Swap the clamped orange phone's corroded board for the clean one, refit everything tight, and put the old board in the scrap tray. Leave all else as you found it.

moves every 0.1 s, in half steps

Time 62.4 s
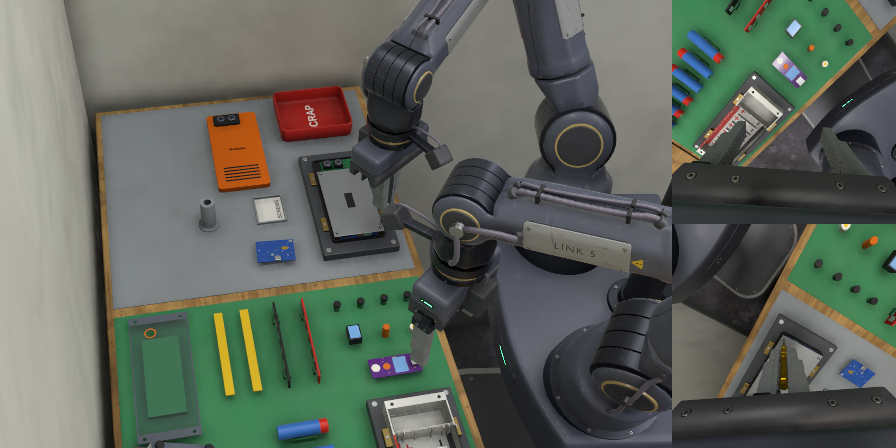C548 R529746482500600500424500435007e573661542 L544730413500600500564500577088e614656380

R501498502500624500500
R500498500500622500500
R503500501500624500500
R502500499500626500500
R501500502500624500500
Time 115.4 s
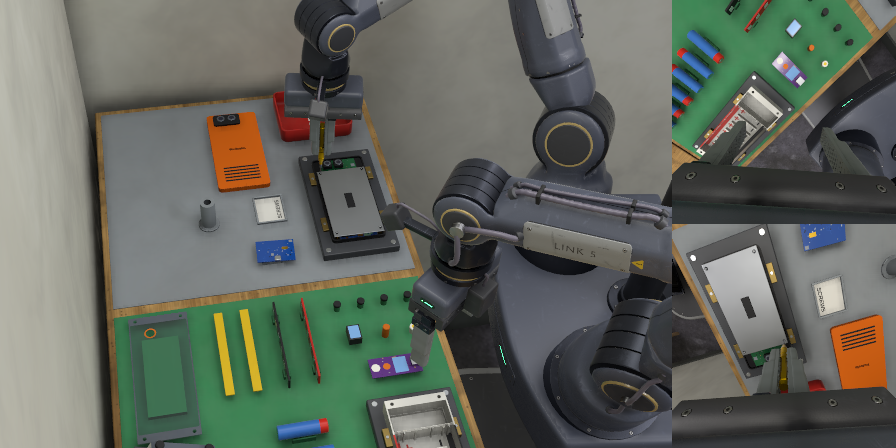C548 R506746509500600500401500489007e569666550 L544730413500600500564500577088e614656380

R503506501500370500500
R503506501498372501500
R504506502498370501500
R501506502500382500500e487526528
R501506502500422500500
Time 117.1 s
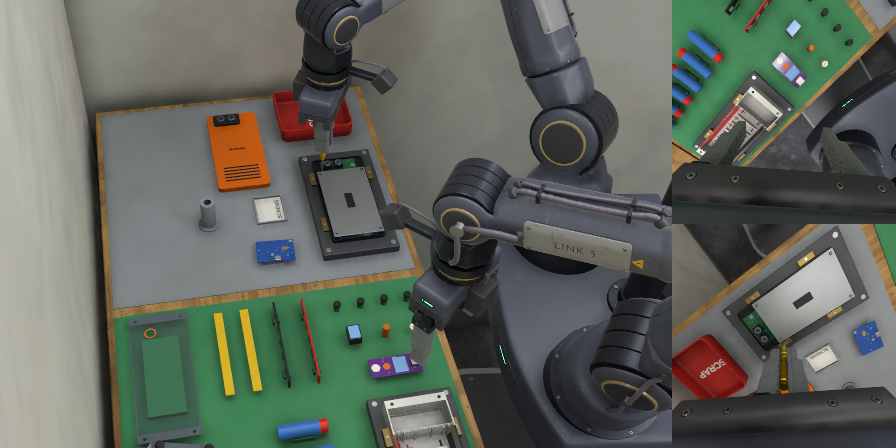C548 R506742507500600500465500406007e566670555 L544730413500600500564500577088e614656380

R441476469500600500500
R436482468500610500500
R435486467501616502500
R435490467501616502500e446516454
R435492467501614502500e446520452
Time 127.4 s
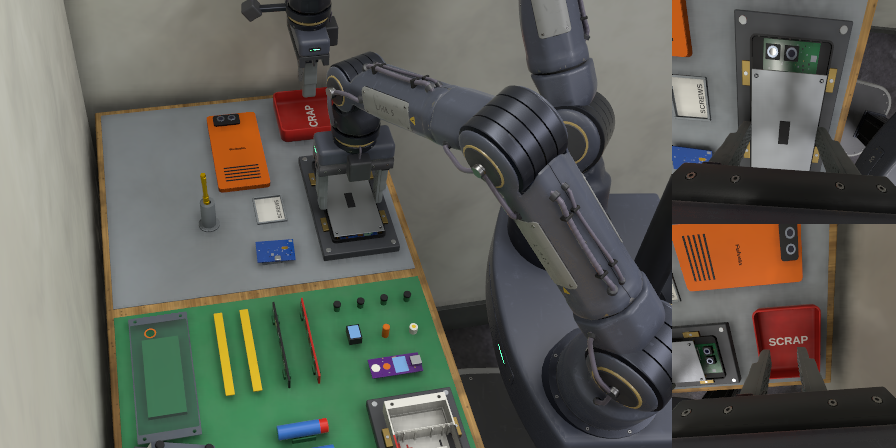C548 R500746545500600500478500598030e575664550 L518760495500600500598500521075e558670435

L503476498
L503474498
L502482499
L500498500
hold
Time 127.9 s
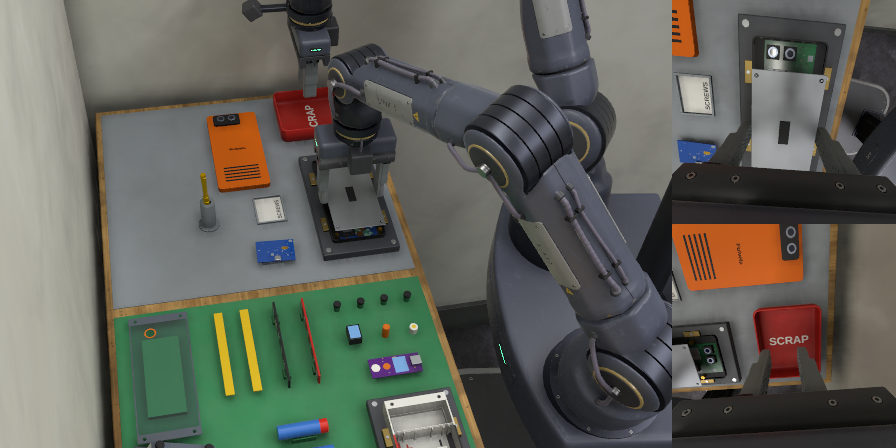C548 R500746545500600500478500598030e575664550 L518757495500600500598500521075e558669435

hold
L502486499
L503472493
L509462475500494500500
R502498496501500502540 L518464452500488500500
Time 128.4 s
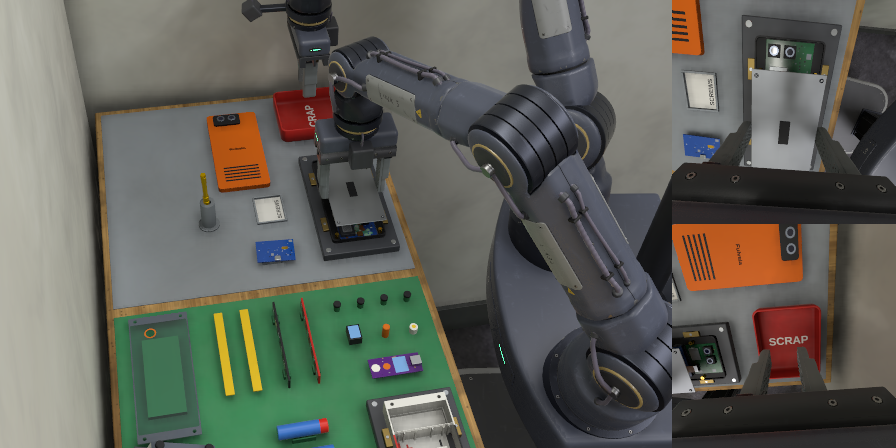C548 R500746545500600500478500598030e575664550 L519753494500600500598500522075e560667432

R508500483501500502540 L525466426500482500500
R517500465500500500540 L532470407500478500500
R530502440500500500540 L534474396500476500500
R538506420500500500540 L534478396500476500500
R543508406500500500540e512490489 L536482395499476498500
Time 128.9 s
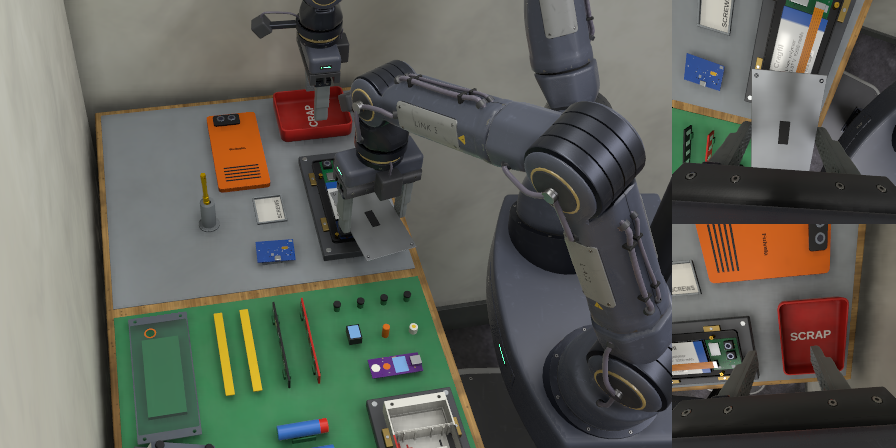C548 R505747534500600500478500598069e577662548 L526745471500600500591500540075e572657414

R546510400500500500540 L537482394499476498500
R546510400500500500539 L536484395500476500500
R548512399 L536484395500476500500
R546512400 L536486392500476500500
R543512409 L535486393499476498500
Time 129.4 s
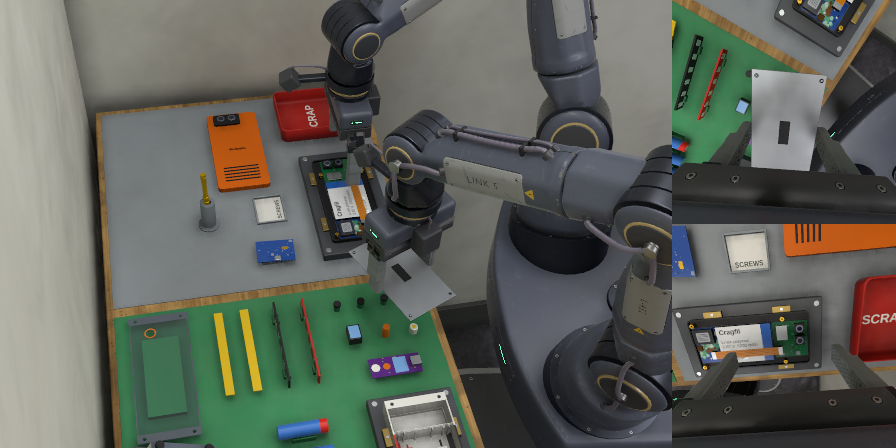C548 R516751508500600501478499598110e578660544 L535742443500600501580500559075e590653395

R532510433 L534488396497476499500
R522510454 L535488397497476499500
R512504478 L531490410500478500500
L526490423500482500500
L520494443500486500500
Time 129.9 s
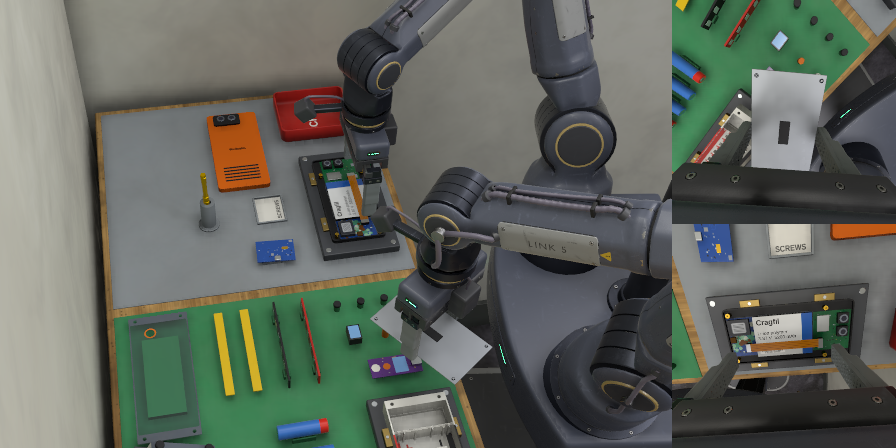C548 R521753498500600500478500598110e576660542 L542739418500600501567499574075e608655383

L515496464497492499500
L507496481
L503498493500498500500
hold
hold
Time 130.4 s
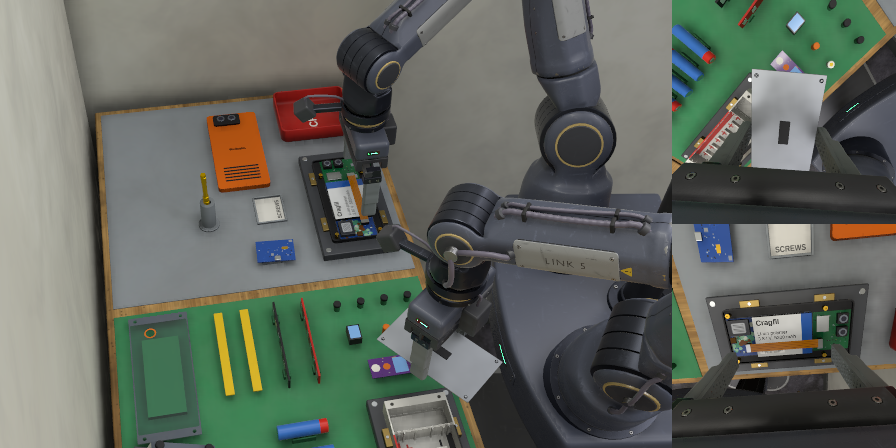C548 R521753498500600500478500598110e575660542 L544739413500600500564500577075e611655381

hold
hold
L502498503
R501500502
L502498503
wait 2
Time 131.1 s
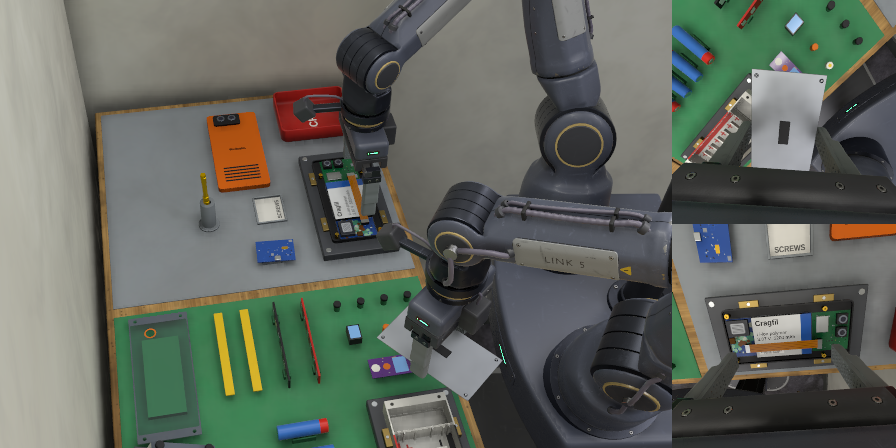C548 R521753498500600500478500598110e575660542 L544739414500600500564500577075e611655381

hold
R502508499
R502518499
R503528501
R503532501
R503526501
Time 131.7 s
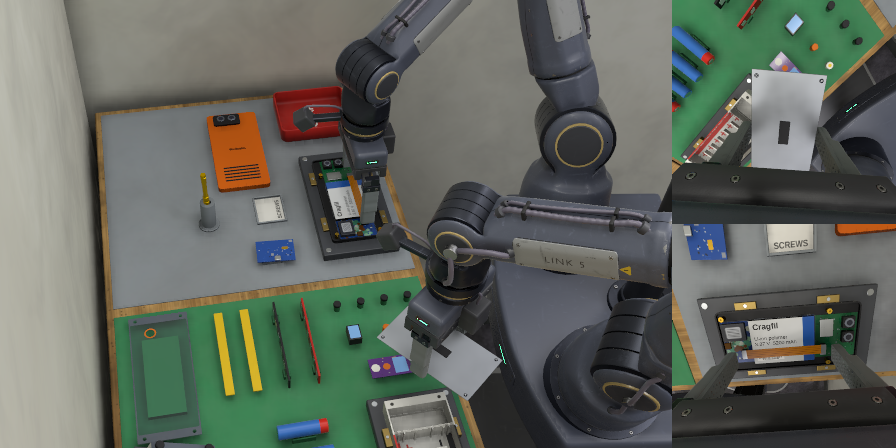C548 R521758498500600500478500598110e573661542 L544739414500600500564500577075e611655381

R503518501
hold
R502502499
R502500499
R502500499500500500495
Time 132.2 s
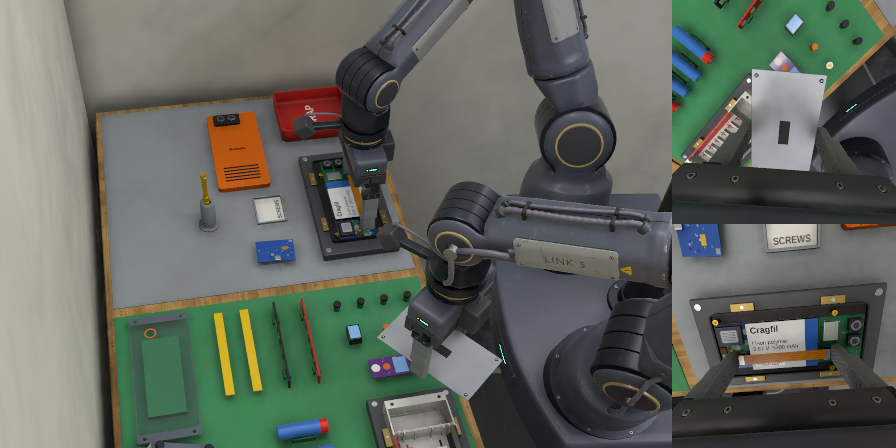C548 R521761498500600500478500598110e571661542 L544739414500600500564500577075e611655381

R501498502
hold
hold
R502498499500500500495
hold
hold
R503498501500500500495
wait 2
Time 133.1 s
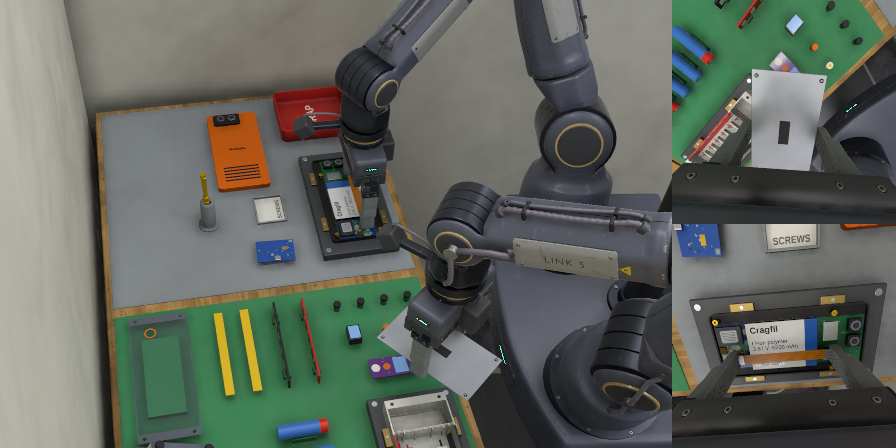C548 R521761498500600500478500598105e571661542 L544739414500600500564500577075e611655381

R503490501
R503480501
R502470499
R499468503500504500500
R496466515500520500500
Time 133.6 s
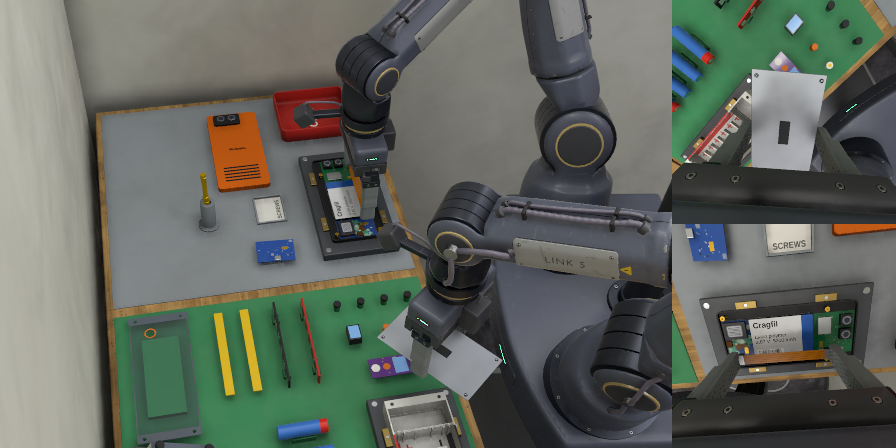C548 R521755498500600500481500598105e574660542 L544739414500600500564500577075e611655381

R489466531500540500500
R485478546500564500500
R481492558501580502500
R478502568501590502500
R478508568500588500500
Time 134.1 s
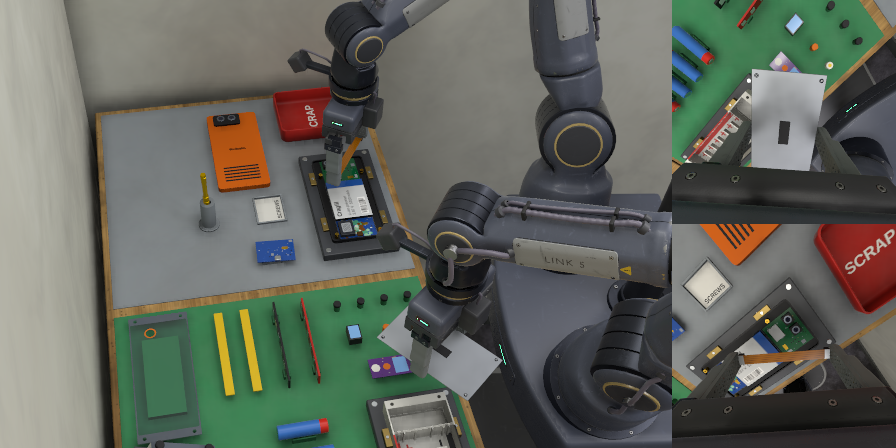C548 R516752512500600500544500590105e579659542 L544739414500600500564500577075e611655381

R478514568500590500500e498506511
R478520565501588502500
R478528565501588502500
R480534561500582500500
R485542546500562500500
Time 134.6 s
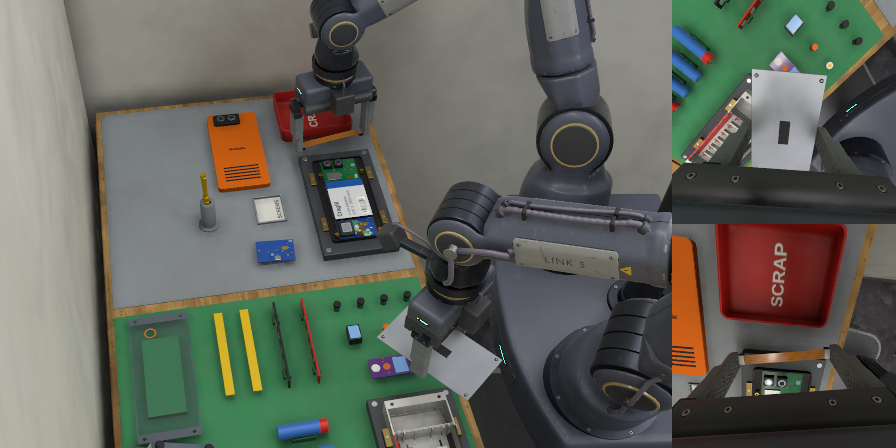C548 R510759529501600500594500534105e576661544 L544739414500600500564500577075e611655381

R492542527501538502500
R498534511501518502500
R502522503500506500510
hold
hold
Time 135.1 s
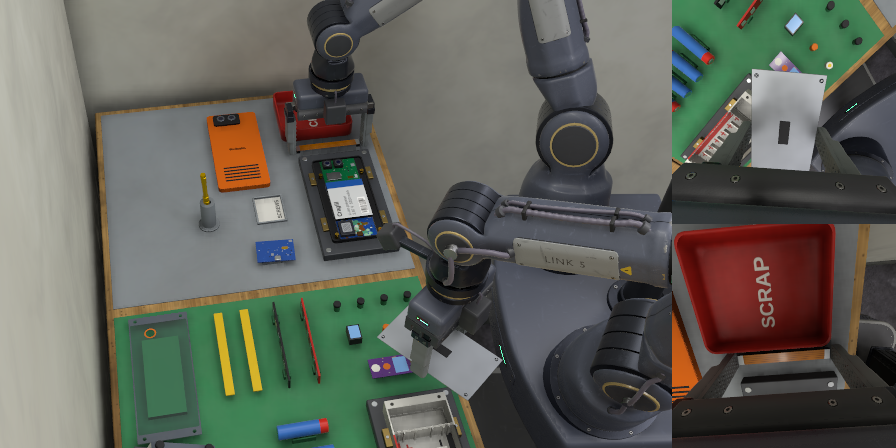C548 R509766531500600500598500522110e572662545 L544739414500600500564500577075e611655381

hold
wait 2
R500484500
R502468496
R506456477
R513450455500500500492
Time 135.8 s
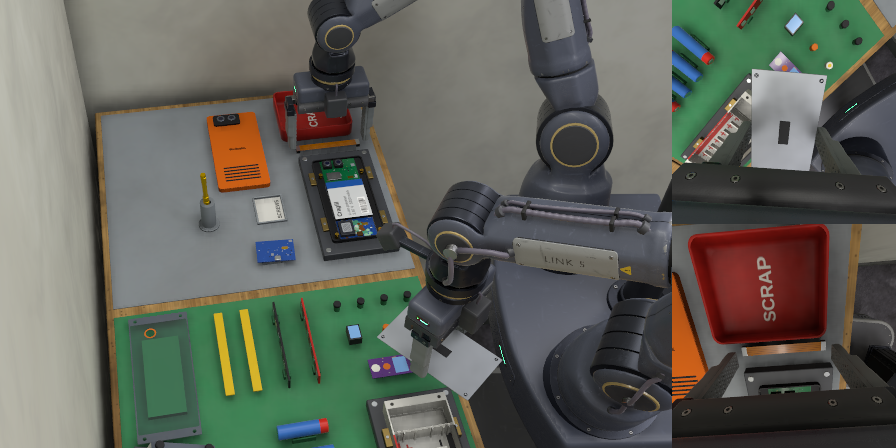C548 R510760529500600500597500522110e575661544 L544739414500600500564500577075e611655381

R520454432
R523462415
R527474403500502500492
R527484403
R525500411500500500492
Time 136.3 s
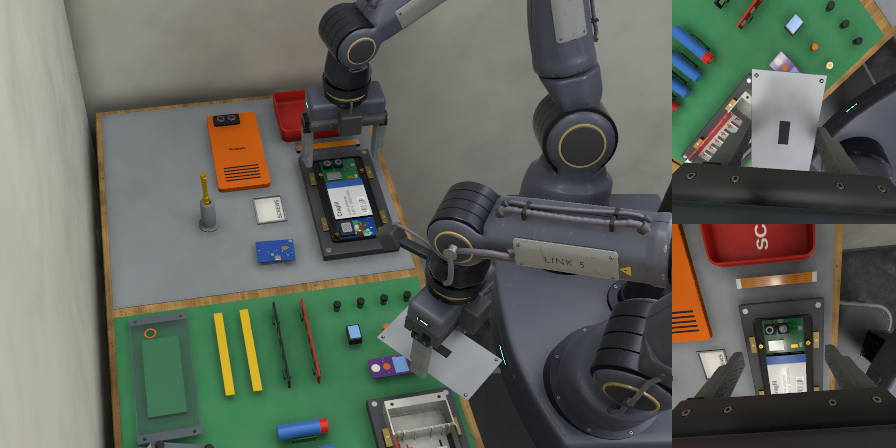C548 R515752508500600500598500521095e577658540 L544739414500600500564500577075e611655381

R521514426
R514530452500500500492
R507538478
R504534495498500501492
R503522501e484508506
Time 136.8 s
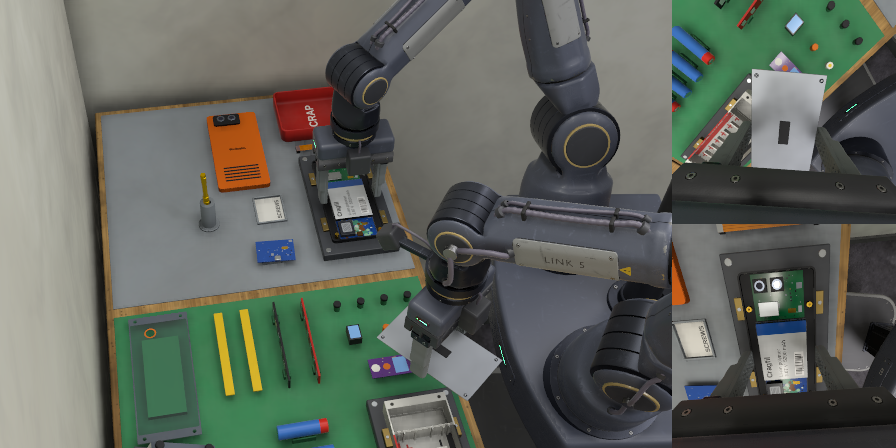C548 R518759497500600500598500522071e571659537 L544739414500600500564500577075e611655381

R501510502500500500495
R500504500500500500500
hold
R503498501500500500492
hold
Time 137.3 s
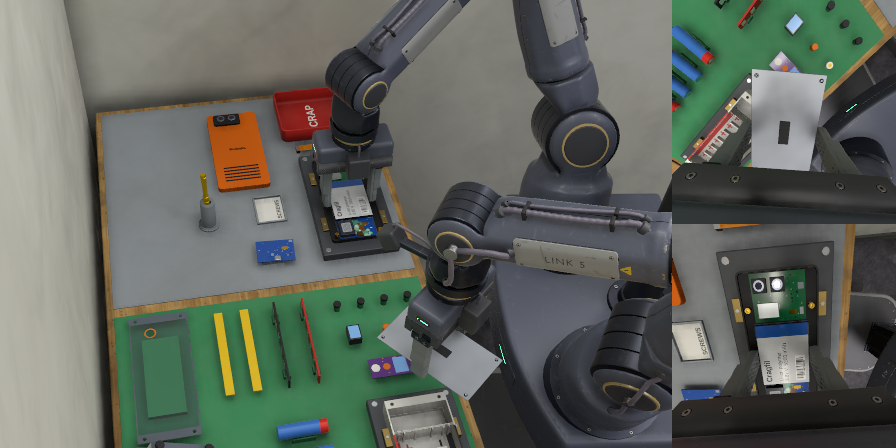C548 R518761497500600500598500522058e570660537 L544739414500600500564500577075e611655381

R503498501500500500492
hold
R503498501500500500492
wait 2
R503490501
R503480501
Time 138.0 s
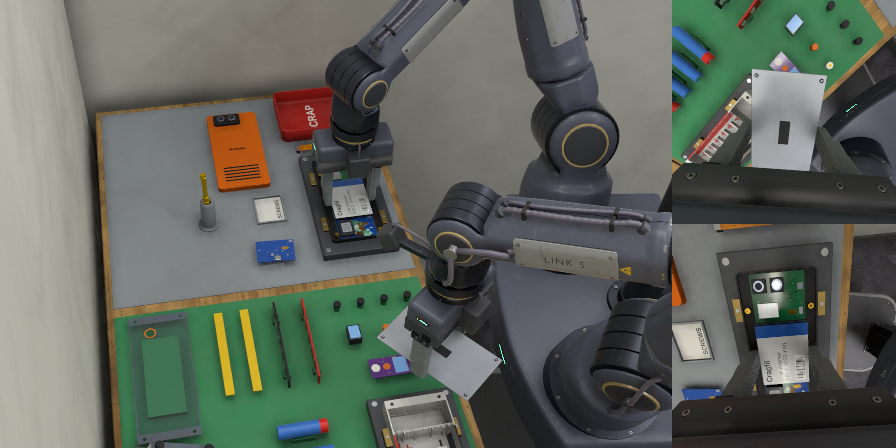C548 R518759497500600500598500521057e570660537 L544739414500600500564500577075e611655381

R502470499
R497462499500498500500
R488440496500492500500
R477422491500482500500
R459412482500468500500
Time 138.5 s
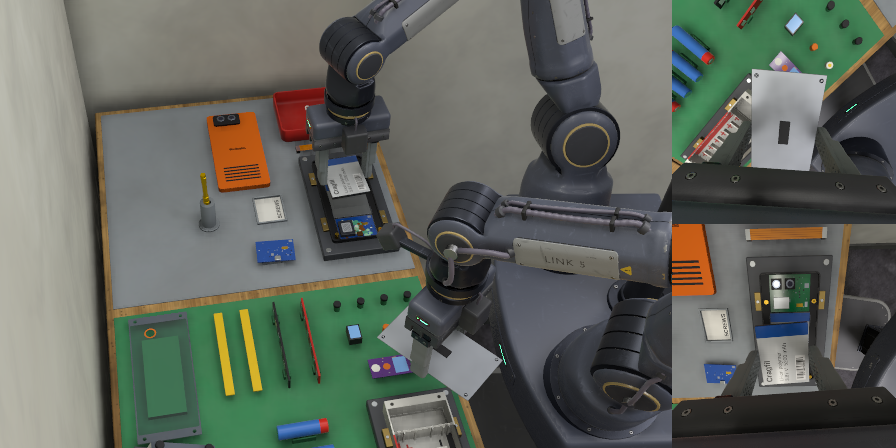C548 R514745496500600500595500530057e574658538 L544739414500600500564500577075e611655381

R443414473500456500500
R431426469500448500500
R425434466500442500500
R418444463498436501500
R413452459499432503500
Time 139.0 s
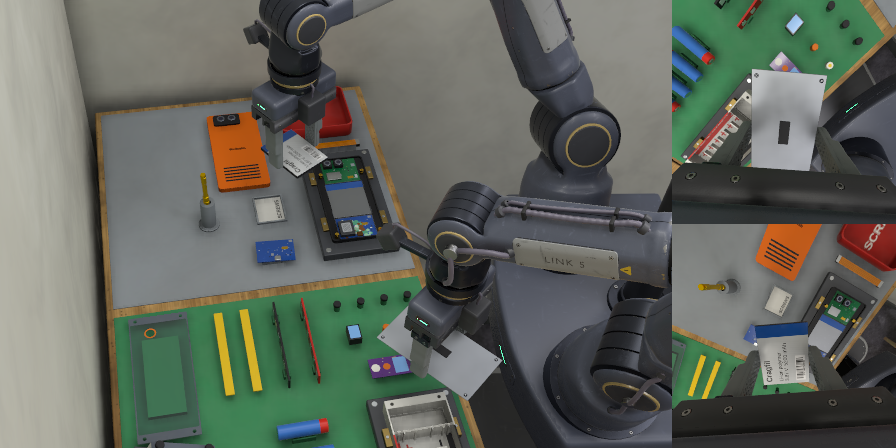C548 R494727487501600500568500573057e560663532 L544739414500600500564500577075e611655381

R409466457501430502500
R404478456501426502500
R405502458498426501500
R405524458498426501500
R419552465501438502500
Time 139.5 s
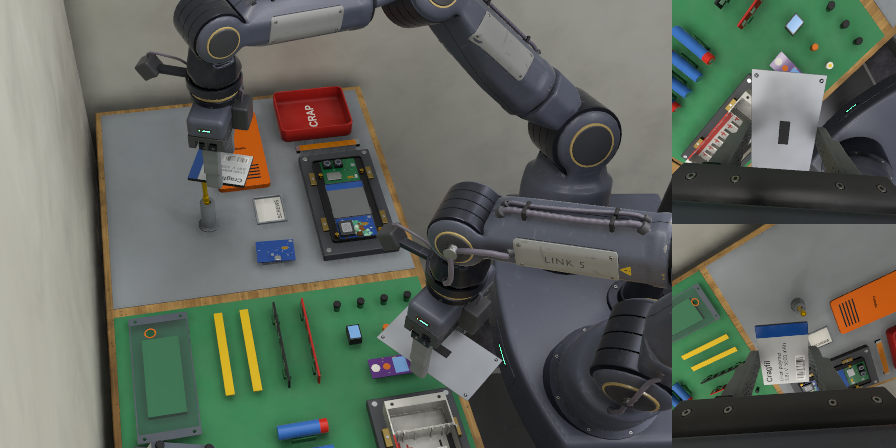C548 R470727476501600500510500600057e538678517 L544739414500600500564500577075e611655381

R431572469501446502500
R447588478499458503500e455568472
R461598485499470503500
R475604491499480503500
R486600493498488501500
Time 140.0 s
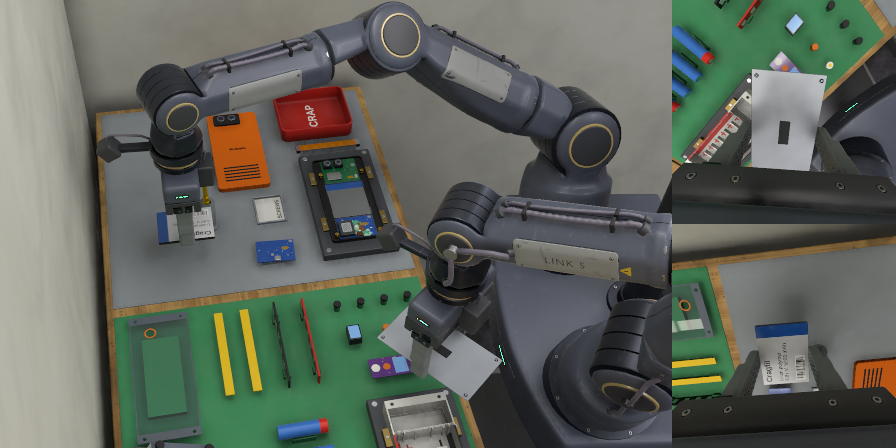C548 R459752471500600500480500598057e527694510 L544739414500600500564500577075e611655381

R494584499498494501500
R498568501
R500540500
R502524499500500500510
R503508501500500500509
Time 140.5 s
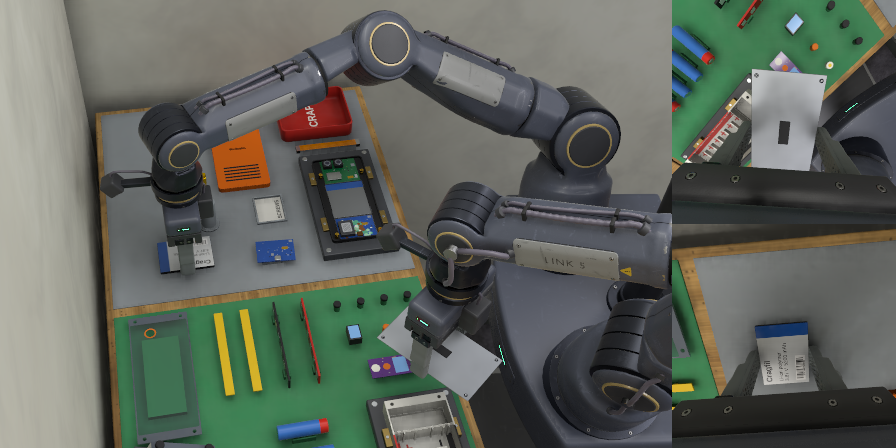C548 R458765471500600500478500598057e525699511 L544739414500600500564500577075e611655381

hold
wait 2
R501498502
hold
hold
R503480501
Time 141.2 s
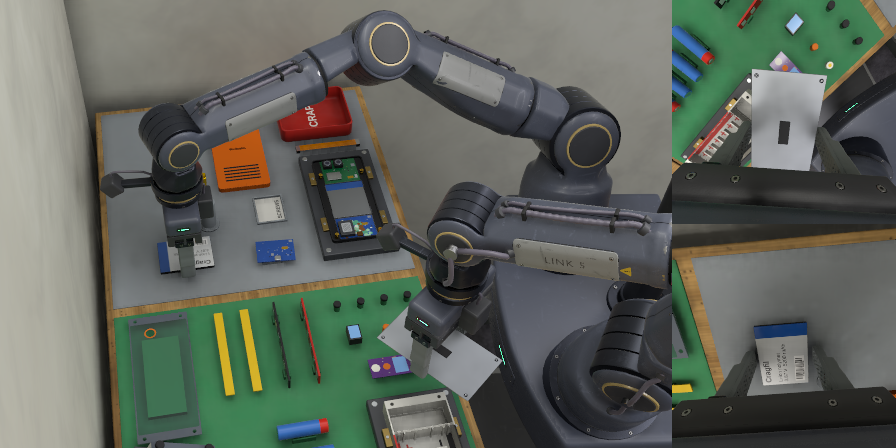C548 R458765471500600500478500598066e524699511 L544739414500600500564500577075e611655381

R503460501
R504430499
R510410501500500500492
R519394504
R529394507e520462501
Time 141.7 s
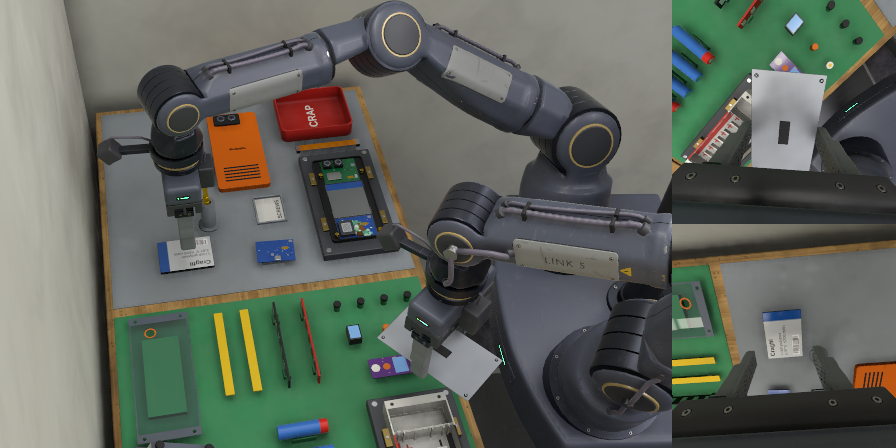C548 R460748471500600500478500598062e528693510 L544739414500600500564500577075e611655381

R545396511500500500492e528452517
R562406514500500500492
R580430516500500500492
R595454521500500500492
R608484522500500500492
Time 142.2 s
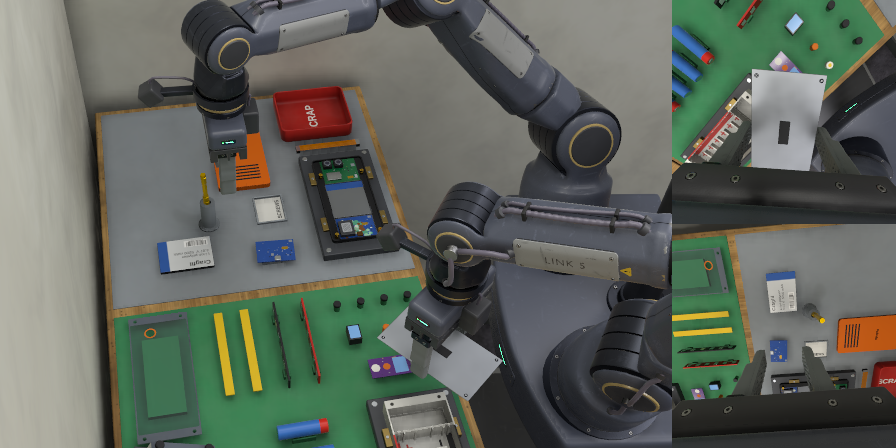C548 R476727474499600500478500598042e540677520 L544739414500600501564499577075e611655381

R611508522502500499494
R607532520e564460561
R603546521499502498500
R595560521
R588570516
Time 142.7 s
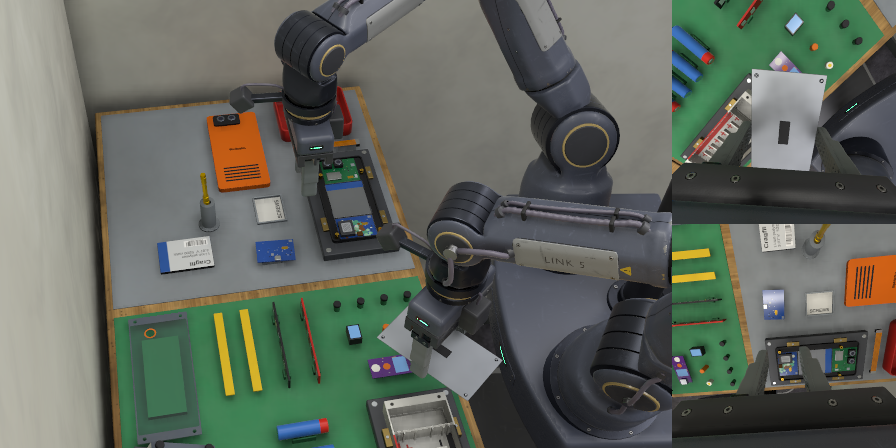C548 R503735480499600500479500598036e558665535 L544739414500600500564500577075e611655381

R577582514
R561588512
R542586508
R519570504
R507550503
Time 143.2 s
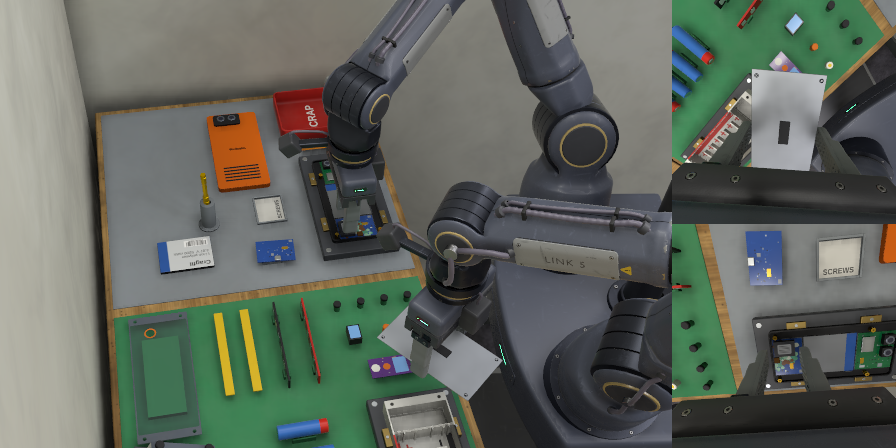C548 R516756482500600500479500598036e561665537 L544739414500600500564500577075e611655381

R503530501
R502512499
hold
hold
R503498501500500500492
hold
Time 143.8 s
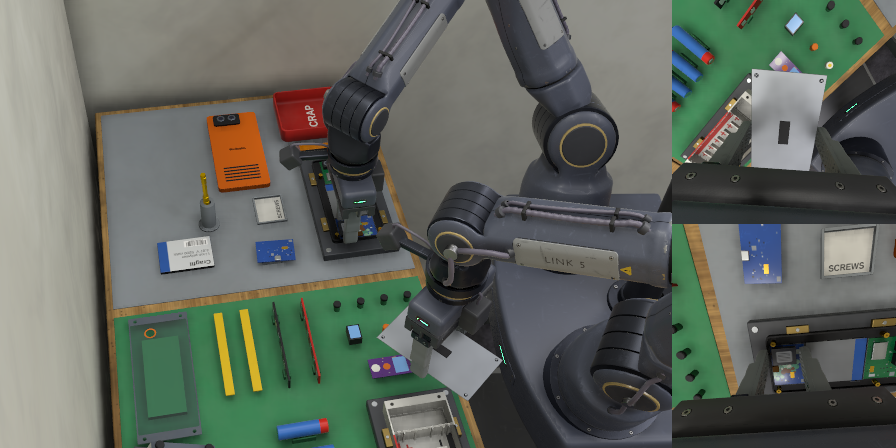C548 R517761482500600500479500598036e559666537 L544739414500600500564500577075e611655381

hold
R500498500500500500492
hold
hold
R500498500500500500492
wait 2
R500490500
